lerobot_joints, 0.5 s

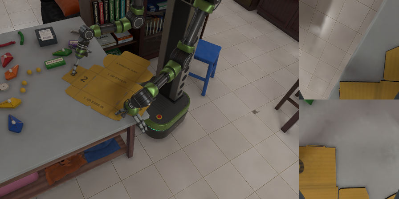R joints 14 1 96 13 -65 138, 508 -333 761, -5 -22 -97, -92 -37 13, 126, tips 0 -104 126, 12 102 129, -12 102 129. L joints 6 18 74 33 -84 84, 613 240 761, 16 15 -98, 11 -99 -13, 126, tips 0 103 127, 12 -101 129, -12 -101 129. Torso joints 619. Base. Camera 1152 743 1886, -51 -38 -77, -68 73 9
{"right_j1.pos": 13.5, "right_j2.pos": 0.6, "right_j3.pos": 95.9, "right_j4.pos": 12.7, "right_j5.pos": -65.1, "right_j6.pos": 137.9, "right_grip.pos": 100, "right_thumb_x.pos": 0.0, "right_thumb_y.pos": -103.9, "right_thumb_z.pos": 126.0, "right_index_x.pos": 11.5, "right_index_y.pos": 102.2, "right_index_z.pos": 128.7, "right_middle_x.pos": -11.5, "right_middle_y.pos": 102.1, "right_middle_z.pos": 128.9, "left_j1.pos": 6.4, "left_j2.pos": 17.6, "left_j3.pos": 74.3, "left_j4.pos": 32.7, "left_j5.pos": -83.8, "left_j6.pos": 84.2, "left_grip.pos": 100, "left_thumb_x.pos": 0.0, "left_thumb_y.pos": 102.8, "left_thumb_z.pos": 126.8, "left_index_x.pos": 11.5, "left_index_y.pos": -101.3, "left_index_z.pos": 129.2, "left_middle_x.pos": -11.5, "left_middle_y.pos": -101.3, "left_middle_z.pos": 129.2, "t1.pos": 618.8, "forward.pos": 0.0, "left.pos": 0.0, "turn_left.pos": 0.0}

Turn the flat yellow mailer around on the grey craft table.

{"right_j1.pos": 13.2, "right_j2.pos": -1.0, "right_j3.pos": 97.2, "right_j4.pos": 12.0, "right_j5.pos": -65.8, "right_j6.pos": 138.3, "right_grip.pos": 100, "right_thumb_x.pos": 0.0, "right_thumb_y.pos": -102.7, "right_thumb_z.pos": 127.3, "right_index_x.pos": 11.5, "right_index_y.pos": 102.5, "right_index_z.pos": 128.6, "right_middle_x.pos": -11.5, "right_middle_y.pos": 102.4, "right_middle_z.pos": 128.7, "left_j1.pos": 5.9, "left_j2.pos": 19.2, "left_j3.pos": 71.8, "left_j4.pos": 31.5, "left_j5.pos": -82.8, "left_j6.pos": 84.5, "left_grip.pos": 100, "left_thumb_x.pos": 0.0, "left_thumb_y.pos": 103.5, "left_thumb_z.pos": 126.0, "left_index_x.pos": 11.5, "left_index_y.pos": -102.7, "left_index_z.pos": 127.9, "left_middle_x.pos": -11.5, "left_middle_y.pos": -102.7, "left_middle_z.pos": 127.9, "t1.pos": 617.9, "forward.pos": 0.2, "left.pos": 0.0, "turn_left.pos": 0.0}
